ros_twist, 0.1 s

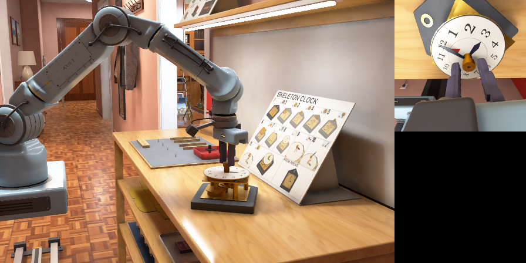R 588 -281 113, 0 -1 -100, 21 -98 1, 26. Base. Camera 180 -1253 387, 32 93 -19, 95 -32 0

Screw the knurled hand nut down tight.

twist: {linear: {x: -0.024, y: -0.015, z: 0.002}, angular: {x: 0.00, y: 0.00, z: 2.09}}
gripper: {position: 0.026}
cmd_vel: {linear: {x: 0.000, y: 0.000}, angular: {z: 0.00}}
